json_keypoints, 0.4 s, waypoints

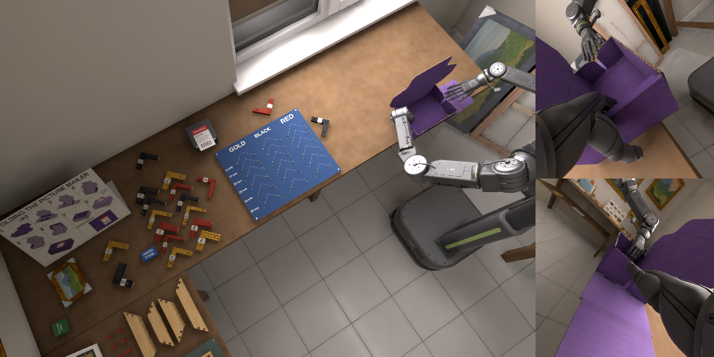R 489 -181 788, 6 27 -96, 18 94 28, 24, tips 46 87 62, 22 118 84, 4 129 85, -15 122 81, -34 104 71. L 505 138 776, 0 6 -100, -9 99 6, 48, tips 13 -8 105, 18 -68 105, 4 -69 105, -11 -71 102, -23 -73 92. Base. Camera 121 1124 2444, 28 -16 -95, -51 -86 -1
{"right": {"points": [481.9, -213.4, 903.3, 484.6, -201.3, 782.0, 492.5, -160.0, 794.2], "thumb": [46.2, 87.3, 62.1], "index": [22.2, 118.4, 84.2], "middle": [4.3, 128.8, 85.0], "ring": [-14.5, 122.5, 81.3], "little": [-33.5, 103.5, 71.1]}, "left": {"points": [505.5, 129.9, 896.0, 502.1, 171.5, 778.4, 508.2, 103.6, 774.1], "thumb": [12.7, -7.6, 104.6], "index": [17.9, -68.1, 104.8], "middle": [3.6, -68.9, 104.7], "ring": [-10.6, -70.9, 101.8], "little": [-23.0, -73.1, 91.6]}, "base": [0.0, 0.0, 0.000]}

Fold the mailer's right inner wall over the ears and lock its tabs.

{"right": {"points": [504.0, -246.7, 987.7, 509.7, -226.9, 867.5, 520.8, -187.9, 882.3], "thumb": [46.3, 87.3, 62.2], "index": [22.2, 118.4, 83.2], "middle": [3.7, 128.3, 85.5], "ring": [-14.6, 123.7, 80.4]}, "left": {"points": [505.0, 128.2, 883.3, 500.8, 175.5, 767.3, 507.5, 103.2, 760.4], "thumb": [12.7, -7.9, 105.1], "index": [16.7, -74.5, 105.9], "middle": [2.6, -72.9, 105.7], "ring": [-10.5, -71.5, 102.1], "little": [-22.9, -73.0, 91.7]}, "base": [0.1, 0.1, 0.000]}
